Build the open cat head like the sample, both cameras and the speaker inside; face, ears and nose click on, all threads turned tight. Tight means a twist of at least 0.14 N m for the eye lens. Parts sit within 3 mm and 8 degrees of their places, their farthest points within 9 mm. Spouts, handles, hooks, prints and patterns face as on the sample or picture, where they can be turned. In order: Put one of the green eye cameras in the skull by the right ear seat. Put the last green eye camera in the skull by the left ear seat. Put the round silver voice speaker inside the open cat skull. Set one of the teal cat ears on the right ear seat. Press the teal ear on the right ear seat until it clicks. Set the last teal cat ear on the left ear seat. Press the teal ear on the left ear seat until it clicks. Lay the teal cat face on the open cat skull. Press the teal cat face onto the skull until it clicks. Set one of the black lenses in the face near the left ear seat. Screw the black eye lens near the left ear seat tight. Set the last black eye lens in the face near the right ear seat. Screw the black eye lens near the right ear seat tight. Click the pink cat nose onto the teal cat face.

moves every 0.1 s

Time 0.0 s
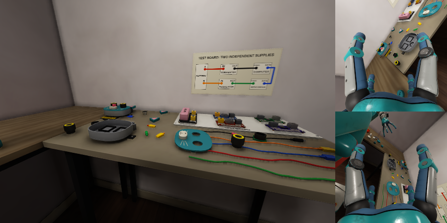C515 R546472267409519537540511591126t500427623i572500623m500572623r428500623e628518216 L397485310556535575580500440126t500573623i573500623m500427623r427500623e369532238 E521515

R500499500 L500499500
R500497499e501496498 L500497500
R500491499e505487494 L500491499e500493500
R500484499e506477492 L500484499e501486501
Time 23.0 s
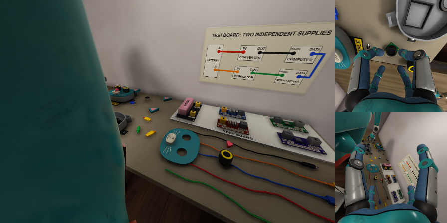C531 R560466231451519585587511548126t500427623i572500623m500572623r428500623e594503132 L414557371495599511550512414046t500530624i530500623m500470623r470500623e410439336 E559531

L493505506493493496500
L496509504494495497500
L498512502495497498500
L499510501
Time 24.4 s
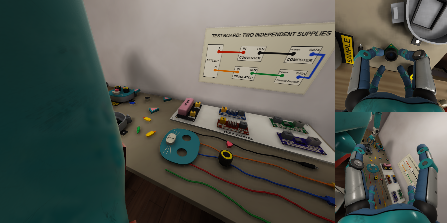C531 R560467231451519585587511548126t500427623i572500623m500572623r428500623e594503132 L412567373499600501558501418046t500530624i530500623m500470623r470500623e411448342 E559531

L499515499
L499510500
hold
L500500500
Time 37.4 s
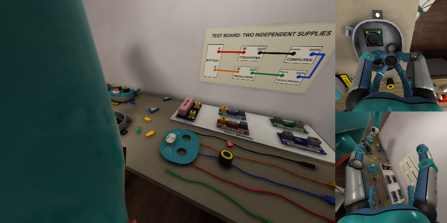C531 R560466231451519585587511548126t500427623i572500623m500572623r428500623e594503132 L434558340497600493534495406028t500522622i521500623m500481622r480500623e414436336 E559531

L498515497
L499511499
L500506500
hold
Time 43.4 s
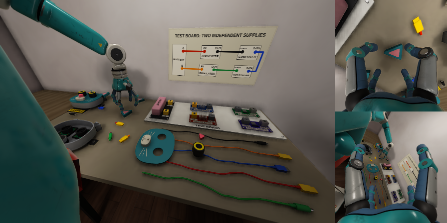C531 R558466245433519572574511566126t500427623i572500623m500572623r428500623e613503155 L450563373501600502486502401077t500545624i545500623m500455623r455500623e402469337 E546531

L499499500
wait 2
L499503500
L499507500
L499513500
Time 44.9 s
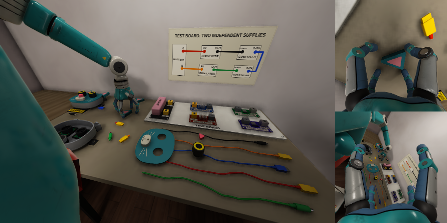C531 R558466245433519572574511566126t500427623i572500623m500572623r428500623e613503155 L450574374500600502487502401077t500545624i545500623m500455623r455500623e404476338 E546531

Lt500495500i495500500m500505500r505500500
Lt500495500i495500500r505500500
Lt500495500i495500500m500505500r505500500
Lt500494500i495500500m500505500r505500500
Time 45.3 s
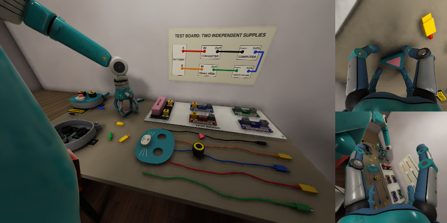C531 R558466245433519572574511566126t500427623i572500623m500572623r428500623e613503155 L450574374500600502487502401066t500540624i539500623m500460623r460500623e404476338 E546531

Lt500500499i495500500m500505500r500500499
Li495500500m500505500r499500500
Li495500500m500505500
Li495500500m500506500
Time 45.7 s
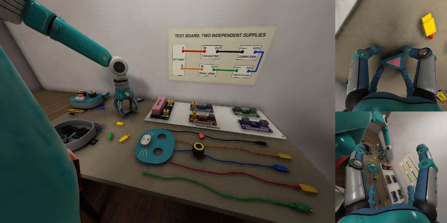C531 R558466245433519572574511566126t500427623i572500623m500572623r428500623e613503155 L450574374500600502487502401061t500540623i534500623m500466623r458500623e404476338 E546531

Li495500500m500506500
Li495500500m500506500
Li495500500m500506500
Li495500500m500506500
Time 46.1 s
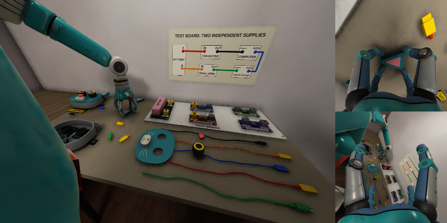C531 R558466245433519572574511566126t500427623i572500623m500572623r428500623e613503155 L450574374500600502487502401054t500540623i528500623m500473623r458500623e404476338 E546531

Li495500500m500506500
Li495500500m500506500
Li494500500m500506500
Li494500500m500506500
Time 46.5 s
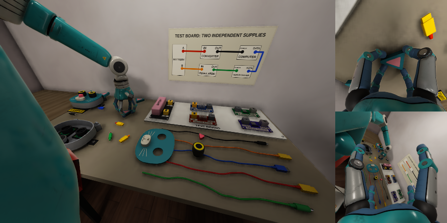C531 R558466245433519572574511566126t500427623i572500623m500572623r428500623e613503155 L450574374500600502487502401048t500540623i522500623m500479624r458500623e404476338 E546531

Li494500500m500506500
Li494500500m500506500
Li494500499m500501499
Lt500497500i495500498m500506497r505500499
Lt500493499i491500495m500511494r510500498
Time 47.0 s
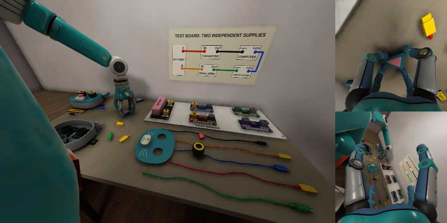C531 R558466245433519572574511566126t500427623i572500623m500572623r428500623e613503156 L450574374500600502487502401046t500541623i518500624m500482624r459500623e404476338 E546531

Lt500489498i487500493m500516492r515500497
Lm500515493
hold
hold
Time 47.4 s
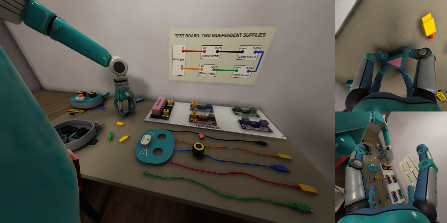C531 R558466245433519572574511566126t500427623i572500623m500572623r428500623e613503156 L450574374500600502487502401042t500539623i517500623m500483623r460500623e404476338 E546531

L500491500
L499482499501500500500m500514494
L495471494506498499500
L489464485510495499500
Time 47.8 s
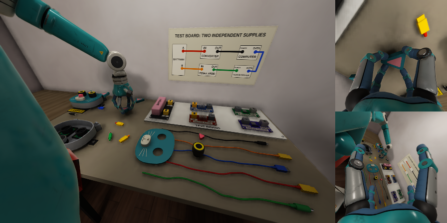C531 R558466245433519572574511566126t500427623i572500623m500572623r428500623e613503155 L449567373500600505488505401042t500539623i517500623m500483623r460500623e401471336 E546531

L478462471511490499500
L469466459508486499500
L466479453499484500500
L469492455490485499500
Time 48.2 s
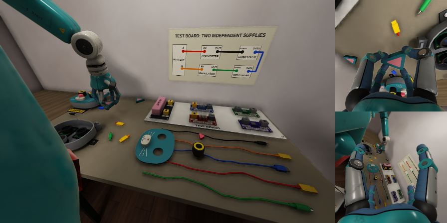C531 R558466245433519572574511566126t500427623i572500623m500572623r428500623e613503156 L438554357499599515506515401042t500539623i517500623m500483623r460500623e393451325 E546531

L478503468489489499500
L486510481492493499500
L494514491
L498515497
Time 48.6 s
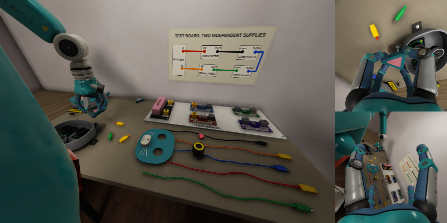C531 R558466245433519572574511566126t500427623i572500623m500572623r428500623e613503156 L431558347500600503518503402042t500539623i517500623m500483623r460500623e392448323 E546531

L500512500
L500508501
hold
L499500499
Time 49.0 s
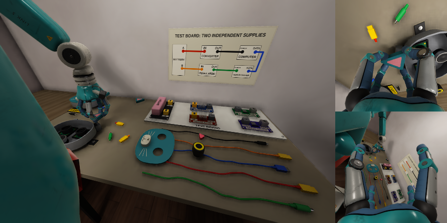C531 R558466245433519572574511566126t500427623i572500623m500572623r428500623e613503155 L431562347500600503518503402042t500539623i517500623m500483623r460500623e392452325 E546531

hold
hold
L500501500
L500504500499499500500
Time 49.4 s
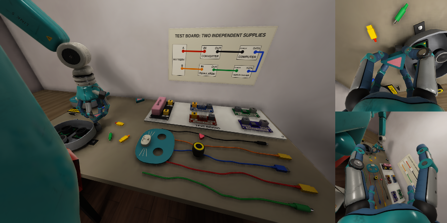C531 R558466245433519572574511566126t500427623i572500623m500572623r428500623e613503156 L431562347500600503518503402042t500539623i517500623m500483623r460500623e392452325 E546531

L500506499
L500507499500499501500
L500506500
L500505500
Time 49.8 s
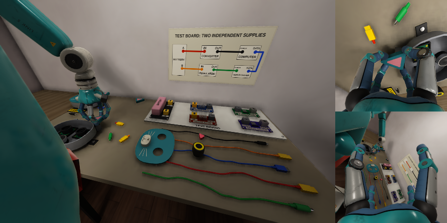C531 R558466245433519572574511566126t500427623i572500623m500572623r428500623e613503156 L431565347499600502519503402042t500539623i517500623m500483623r460500623e393455327 E546531

L500504499
L500503499
hold
hold
